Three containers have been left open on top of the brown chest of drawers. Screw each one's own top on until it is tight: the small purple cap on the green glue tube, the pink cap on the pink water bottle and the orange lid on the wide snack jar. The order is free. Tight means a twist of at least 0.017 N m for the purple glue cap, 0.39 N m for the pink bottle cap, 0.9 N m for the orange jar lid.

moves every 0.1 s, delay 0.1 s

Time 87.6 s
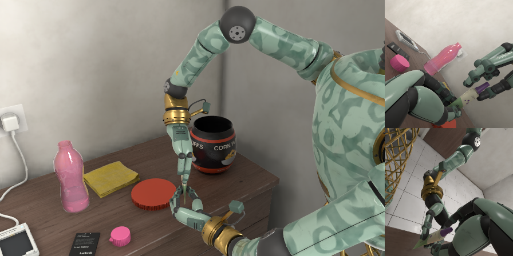C527 R496620420495600499514500401020t513517604i513562605m505537562e525536429 L496631419486485598599494513003t513469605i517454605m504453606e535601343

R502504500t500504500i500495500 Lt501491497m500503498
R501501499500499501500t500504500i500495500
Rt500504500i500495500
Rt500504500i500495500
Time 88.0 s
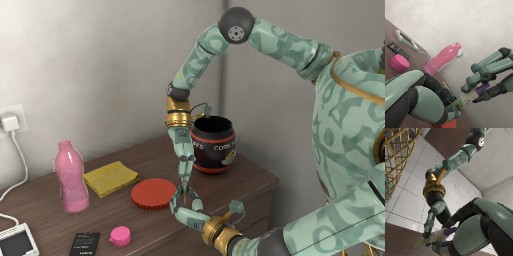C527 R496621421492600498516499401013t513521605i513556605m505537562e525536430 L496631419486485598599494513003t512469605i517454605m504454605e535601343

Rt500504500i500495500
Rt500504500i500495500
Rt499505500i500495500
Rt500503499i500497499
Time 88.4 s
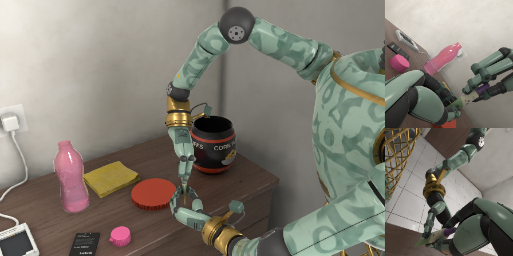C527 R496621421492600498516499401008t513524605i513552606m505537562e525536430 L496631419486485598599494513003t512469605i517454605m504454605e535601343

Rt500506498i501494498m500500498
Rt501506498m500500497
Rt501508498i501492498
Rm500500497
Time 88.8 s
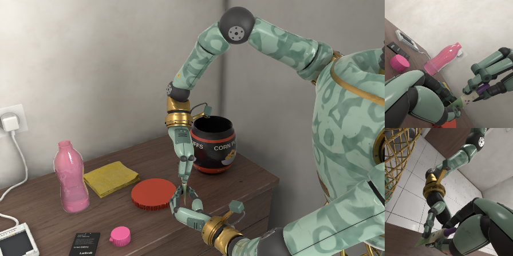C527 R496621420492600498516499401006t513525604i513551606m505537560e525536430 L496631419486485598599494513003t512469605i517454605m504454605e535601343

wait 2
Rm500500497 Lt501493498i500505498m500502499
Lt500498500i500502500m500501500
Lt500501500i500499500m500499500
Lt500502500i500498500m500498500
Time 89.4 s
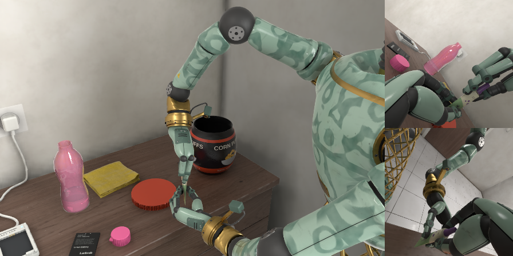C527 R496621421492600498516499401006t513525604i513551606m506537555e525536430 L496631419486485598599494513005t512471605i518453606m504453605e535601343

Lt500503500i500497500m500496500
Lt500504500i500495500m500495500
Lt500511500i500488500m500488500
Li500488500m500489500
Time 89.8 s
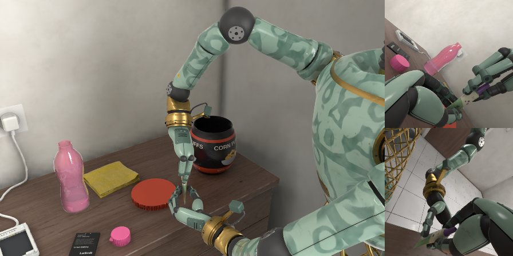C527 R496621421492600498516499401006t513525604i513551606m506537555e525536430 L496631419486485598599494513012t512474605i518449606m504449605e535601343

Lt501508500
hold
hold
hold
hold
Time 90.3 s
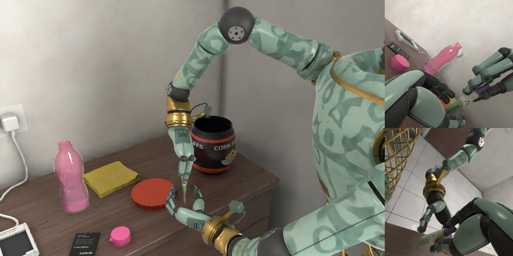C527 R496621421492600498516499401006t513525604i513551606m506537555e525536430 L496631419486485598599494513032t513483605i518439606m504439605e535601343

hold
L501500498
L502501490
L504502479
L505503470
L506504464
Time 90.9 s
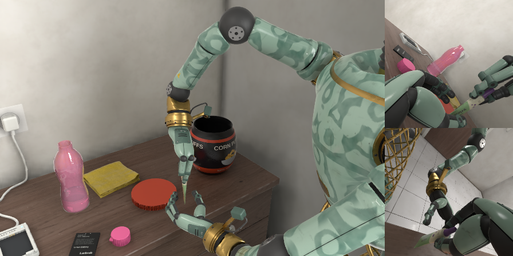C527 R496622421492600498516499401006t513525604i513551606m506537555e525536430 L497632411486486598599494513032t513483605i518439606m504439605e534601336

L506505464
R502500500500501501500 L505504469
R501501502502505504500 L504503477
R500501503503510508500 L503502485
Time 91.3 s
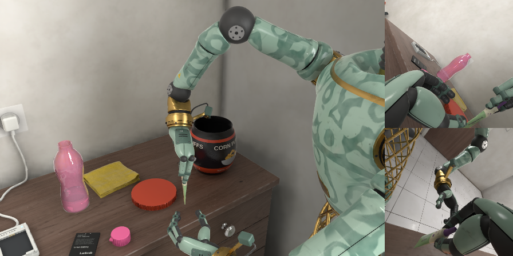C527 R496622421491600499514500401006t513525604i513551606m506537555e525536430 L499634399486486598599494513032t513483605i518439606m504439605e534600328

R500501505504515511500 L502501492
R501501506505519514500
R502502507506520515500 L501499500
R503503506506519514500
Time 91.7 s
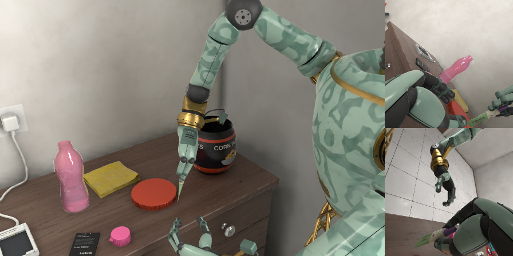C527 R495622423473596510489507401006t513525604i513551606m506537555e528530433 L499634396486485598599494513032t513483605i518439606m504439605e534599326

R505506505506519513500
R506508506507520514500
R505509508507521515500
R506510508507522516500
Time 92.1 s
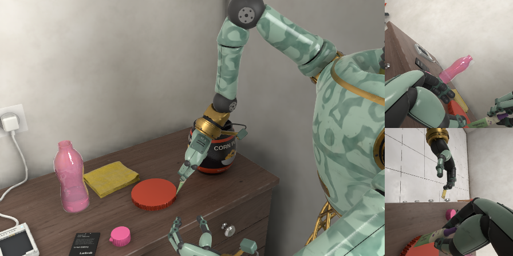C527 R497625427460587528458510410006t513525604i513551606m506537555e529529431 L499634396486485598599494513032t513483605i518439606m504439605e534599326

R509511508507522516500e488529473
R511512508507521516500e487534488
R512513508507520515500e487537501
R513514508506518513500e489540504
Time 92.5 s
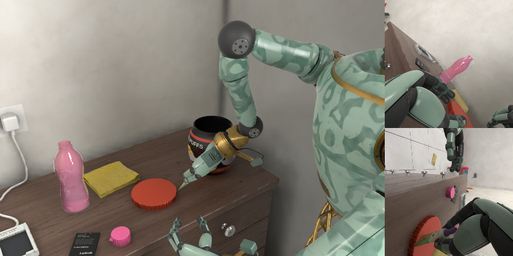C527 R500630431454573551430505429006t513525604i513551606m506537555e523541420 L499634396486485598599494513032t513483605i518439606m504439605e534599326

R511515506504513509500e493536501
R509515504503507505500
R508514500501503502500
R507512497500501501500
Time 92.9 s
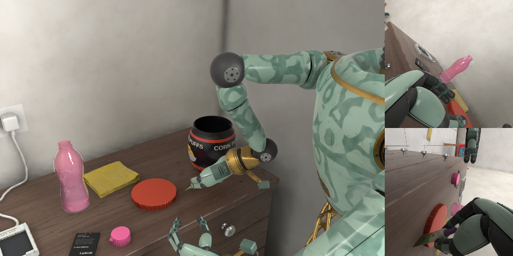C527 R505636433455564562419501441006t513525604i513551606m506537555e520557421 L499634396486485598599494513032t513483605i518439606m504439605e534599326

R507510496
R508509495
R508509495
R508510496
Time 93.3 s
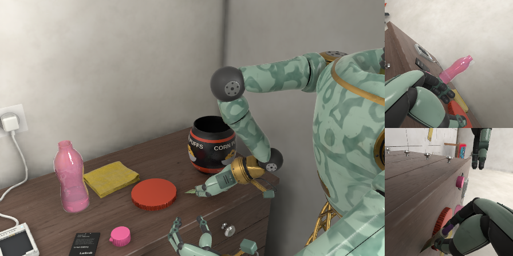C527 R508641431455564562419500442006t513525604i513551606m506537555e520564419 L499634396486485598599494513032t513483605i518439606m504439605e534599326

R508511496
R507511496
R507510497
R507510498
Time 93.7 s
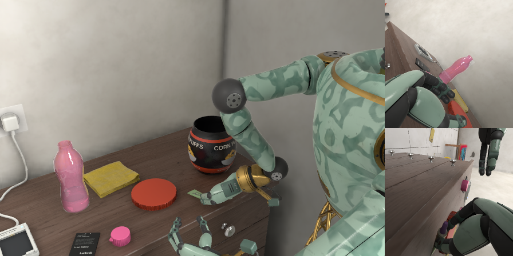C527 R511645430455564562419500442006t513525604i513551606m506537555e521570418 L499634396486485598599494513032t513483605i518439606m504439605e534599326

R505507499
hold
R501500500
R501500500
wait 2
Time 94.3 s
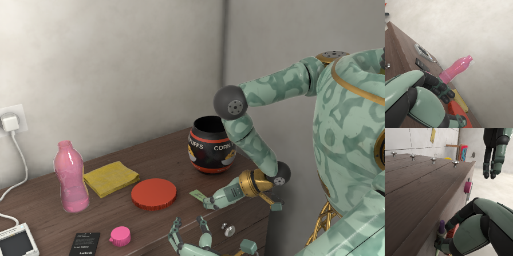C527 R512648429455564562419500442006t513525604i513551606m506537555e522573417 L499634396486485598599494513032t513483605i518439606m504439605e534599326

hold
R499500501 L501501501
hold
hold
hold
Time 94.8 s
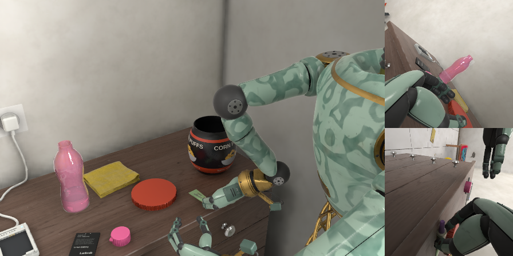C527 R512648429455564562419500442006t513525604i513551606m506537555e522573418 L499635396486485598599494513032t513483605i518439606m504439605e534599326

Rt501504499i501495498
Rt500501500i500499500 L500499500
Rt500499500i500501500
Rt500498500i500503500
Rt500496500i500504500
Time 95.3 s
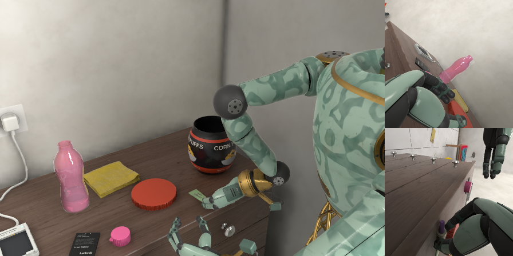C527 R512648429455564562419500442008t513524605i513552606m506537555e522573418 L499634396486485598599494513032t513483605i518439606m504439605e534599326

Rt500494500i500508500m500500501
Rt500492500i500510500m500499504
Rt500495500
Rm500500505
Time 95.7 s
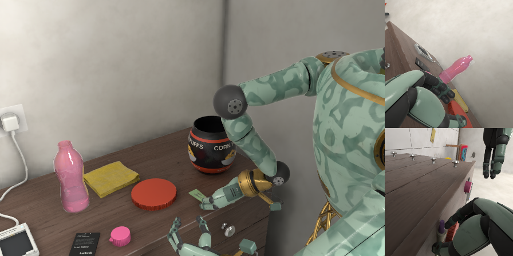C527 R512648430455564562419500442019t513517605i513561606m506536558e522573418 L499634396486485598599494513032t513483605i518439606m504439605e534599326

Ri500501500
Rm500500503
hold
R501497500
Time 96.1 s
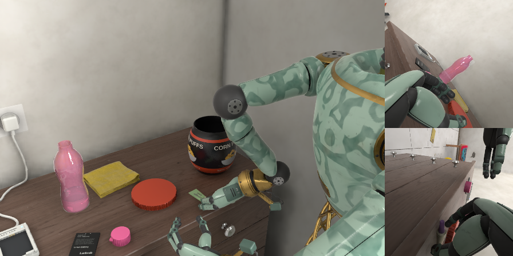C527 R512648430455564562419500442021t513516605i513563606m506536562e522573418 L499634396486485598599494513032t513483605i518439606m504439605e534599326

R501489500
R501480500
R501475500
R501476500
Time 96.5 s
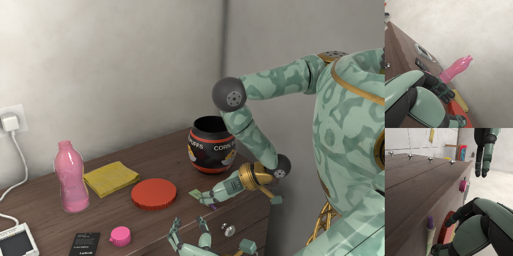C527 R512642430455564562419500442021t513516605i513563606m506536562e521568417 L499634396486485598599494513032t513483605i518439606m504439605e534599326

R501481500
R501487501
R501494501 L501500500
hold
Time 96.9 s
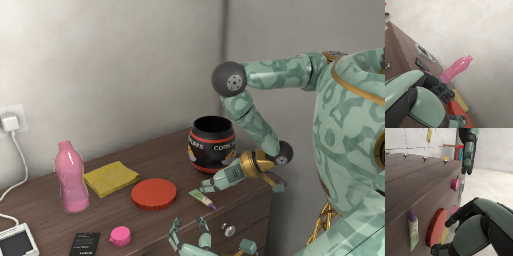C527 R512634430455564562419500441021t513516605i513563606m506536562e520560417 L499634396486485598599494513032t513483605i518439606m504439605e534599326

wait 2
Rt500498500i500503500m500500502
Rt500491501i501511501m499502515
Rt500482500i503520500m498518533
Rt500477499i504521499m498538539
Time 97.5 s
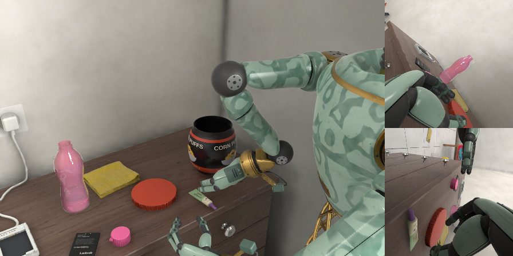C527 R512634430455564562419500442029t512511605i513570607m505536571e520560417 L499634396486485598599494513032t513483605i518439606m504439605e534599326

Rt500481498i504516498m499546528
Rm500533512
Rm500521501
Rm500511499
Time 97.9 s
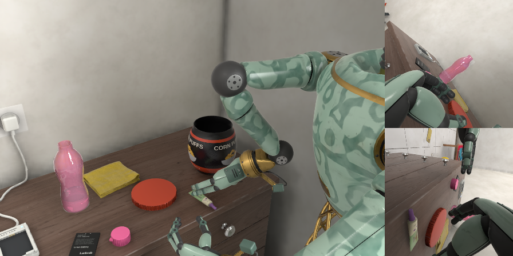C527 R512634430455564562419500442081t512490603i518588605m503581606e520560417 L499634396486485598599494513032t513483605i518439606m504439605e534599326

hold
hold
R494496499494503500500t500505502i500498501m500498500 L498489501498507501500i500499500m500499500
R486491497488507501500t500507502i500495501m500495500 L495476502496514502500t500509500i500491500m500491500e484476487
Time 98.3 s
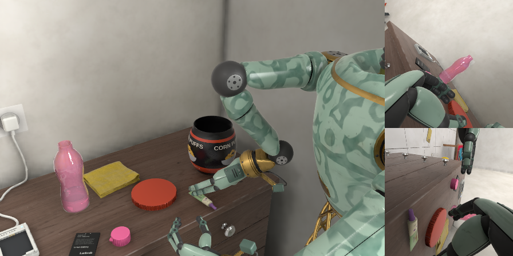C527 R511634429456566561418498443081t512490603i518587605m503589605e520558418 L499633396490486599599494509032t513483605i518438606m504439605e533597325

R479486496483509502500t500507501 L492466503495520503500t500517500i500483500m500482500e479464485
R475483497479511502500i500496500m500495500 L489459502494523504500t500522500i500478500m500478500
R473481496477513502500t501500500i500501500m500499500e506468533 L484454497492522504500t500517499
R473481496476513503500t500507501i500495500m500497500 L479452491492519504500
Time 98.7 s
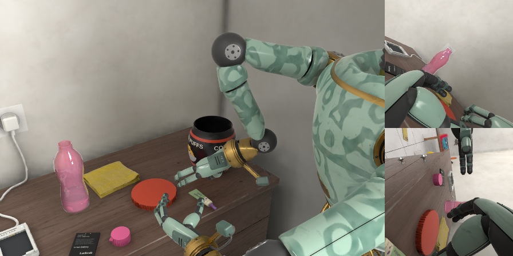C527 R502628428463579548411484458073t512497605i518582606m503584605e521548426 L495618397519495598598498481069t513501605i518418606m503420606e526584320

R474481497476513503500t500502500i500499500m500499500 L478455486493514504500
R474481497476513502500t500511501i500494501m500496500 L478460484494510503500
R476483495476512502500t500496499i500503499m500499500 L483469486496506503500
R477485494475511503500t500496499i500502499 L489479491497504502500
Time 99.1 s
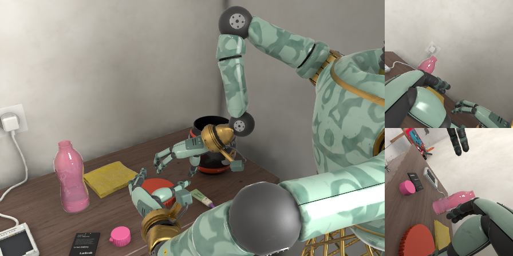C527 R490620425468592523405471486065t513503606i518579606m503581605e525538440 L486600391538507592593500462079t513507604i518416606m503415605e521563319

R478486494475511503500t500494499 L495489496
R479488493475510502500
R480491491474509502500 L501499500
R481493489474509502500
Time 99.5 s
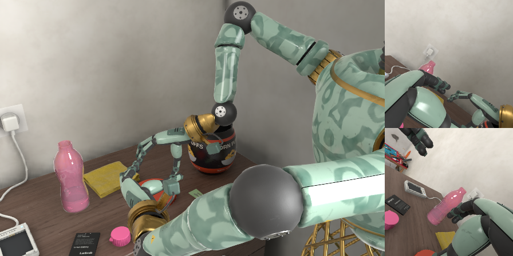C527 R479615421466594492406468514071t513498605i518581605m503581605e529537450 L484597389540509591592500460079t513507604i518416606m503415605e521558319

R482494487474508502500
R483496486473506502500
R484499484473505502500
R485501483473505503500
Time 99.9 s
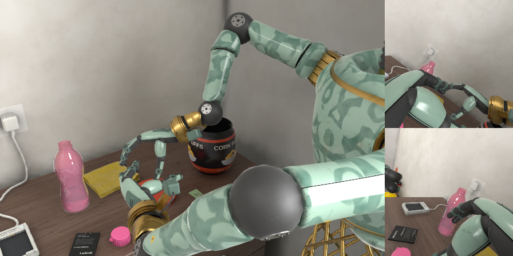C527 R471612414462583459410476536072t513497605i518581605m503581605e529543457 L483596389540509591592500460079t513507604i518416606m503415605e521558319

R486502482473504503500
R487502482474504503500
R488502483476504503500
R490502484478503502500
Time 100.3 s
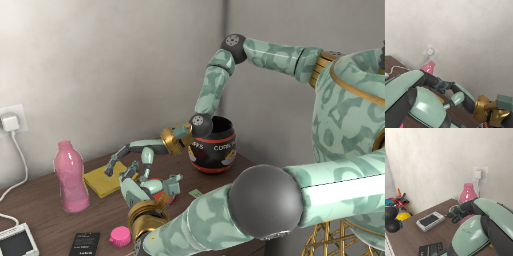C527 R464613405456560433413490549072t513497605i518581605m503581605e528556460 L483597389540509591592500460079t513507604i518416606m503415605e521558319

R494501488484502502500
R497500492490502501500
R499500496495501501500
R501500499498500501500
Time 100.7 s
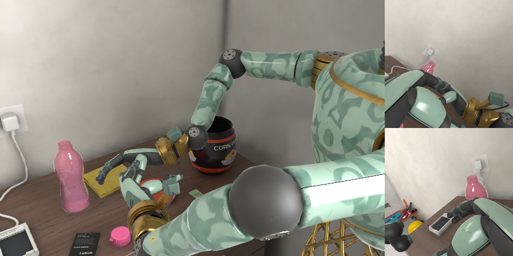C527 R461613400452543424415500553072t513497605i518581605m503581605e527565459 L483597389540509591592500460079t513507604i518416606m503415605e521558319

hold
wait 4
R502499499
hold
hold
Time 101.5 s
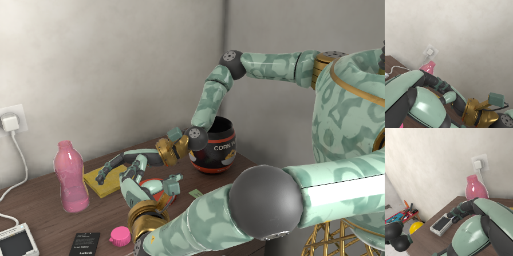C527 R461613400452542423415500553072t513497605i518581605m503581605e527566459 L483597389540509591592500460079t513507604i518416606m503415605e521558319

hold
R501502500e501506501 L502502499
R501507500e500512500 L502508499e499512500
R501515500e499517498 L501515500e500519501
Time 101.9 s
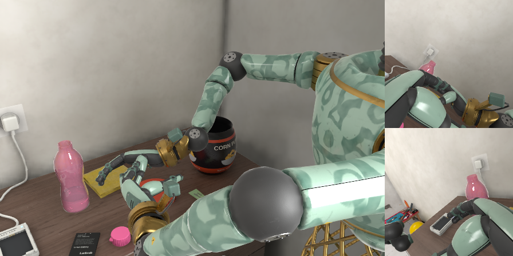C527 R461614400452542423415500553072t513497605i518581605m503581605e527567459 L484597389540509591592500460079t513507604i518416606m503415605e521558319

R501521499e499522497 L501521500e500525503
R501526499e499526497 L501526500e499528503
R501524500e499524497 L502525499e499526504
R501520500e499521498 L502520500e499522503
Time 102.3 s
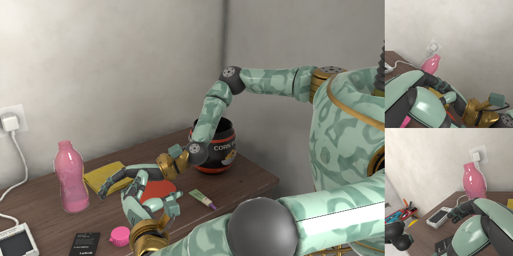C527 R461624400452542423415500553072t513497605i518581605m503581605e527576459 L483608389540509591592500460079t513507604i518416606m503415605e521568319

R501518500e499520499 L502518500e499521502
R502520500e499522498 L502520499e499523502
R502519500e499520498 L501519499e499522502
R501514500e499517499 L501514500e499518502
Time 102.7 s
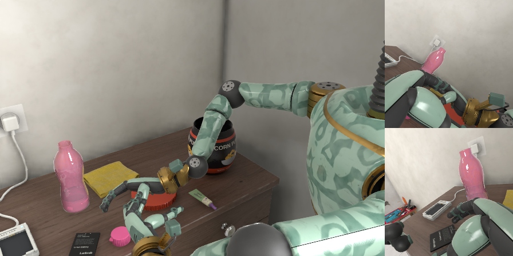C527 R461633400452542423415500553072t513497605i518581605m503581605e527585459 L484617389540509591592500460079t513507604i518416606m503415605e521577319

R501507499e499511500 Le499510500
R501501499 L502501500
hold
hold
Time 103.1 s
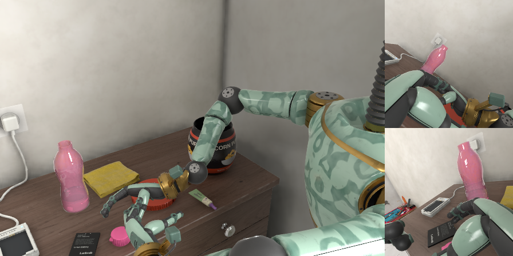C527 R461635400452542423415500553072t513497605i518581605m503581605e527589459 L484619389540509591592500460079t513507604i518416606m503415605e521581319

hold
R501508500t500502500i500497500m500498500
R501516500t500505500i500494500m500495500
R502519500
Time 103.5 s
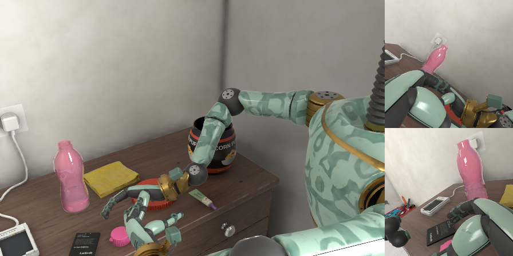C527 R461638400452542423415500553069t513498605i518580605m503581605e527590459 L484619389540509591592500460079t513507604i518416606m503415605e521581319

R502519500t500504500i500494500m500495500
R501517500t500504500i500494500m500495500
R501514500t500504500i500494500m500495500
R501508500t500504500i500494500m500495500
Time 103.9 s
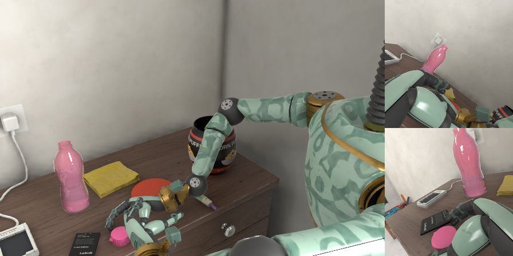C527 R461646400452542423415500553057t513504605i518572605m504574605e527596457 L484619389540509591592500460079t513507604i518416606m503415605e521581319

Rt500504500i500495500m500495500
Rt500504500i500495500m500495500
Rt500504500i500495500m500495500
Rt500504500i500495500m499495500
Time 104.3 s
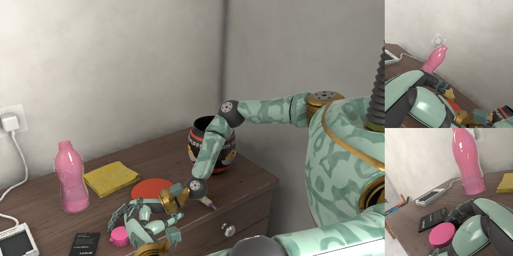C527 R461647400452542423415500553046t513509605i517565605m504569605e527597456 L484619389540509591592500460079t513507604i518416606m503415605e521581319

Rt500504500i500495500m499495500
Rt500504500i500495500m499495500
Rt500499500i500501500m500495500
Rt500499500i500501500m500494500
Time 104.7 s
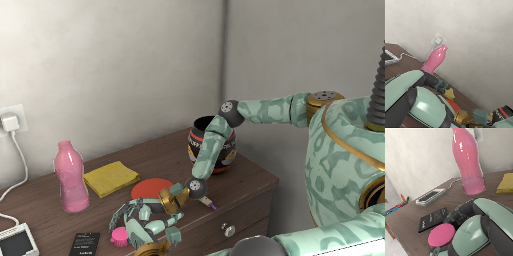C527 R461647400452542423415500553041t513511605i518562605m504565606e527597456 L484619389540509591592500460079t513507604i518416606m503415605e521581319

R501498500m500494500
R501487500m499494500
R499473501t500505499i500497499m500499499
R495462505t501515498i500492498m500497498
